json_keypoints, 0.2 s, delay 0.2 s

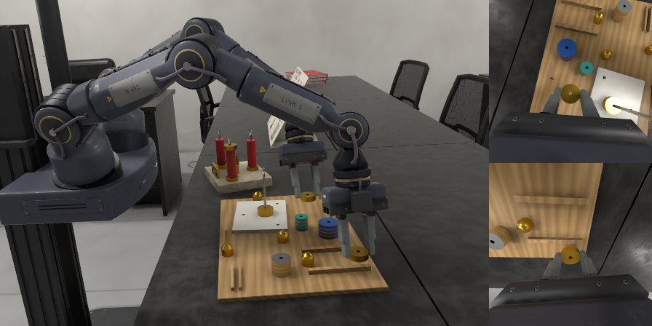R 656 -408 62, 5 -26 -97, 98 18 0, 36. L 592 -142 73, 8 -43 -90, -99 -17 0, 37. Base. Camera 480 -1149 483, -4 95 -31, 100 2 -6
{"right": {"points": [650.9, -377.1, 177.4, 629.1, -413.0, 61.6, 683.8, -402.9, 61.6]}, "left": {"points": [583.0, -89.6, 180.7, 564.2, -146.7, 73.0, 620.3, -136.9, 73.1]}, "base": [0.0, 0.0, 0.000]}

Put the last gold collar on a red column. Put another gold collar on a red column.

{"right": {"points": [619.2, -284.2, 209.3, 603.6, -320.9, 93.5, 651.1, -308.3, 93.5]}, "left": {"points": [568.4, -30.5, 246.0, 548.0, -84.7, 137.9, 597.9, -80.0, 137.8]}, "base": [0.0, -0.1, 0.000]}
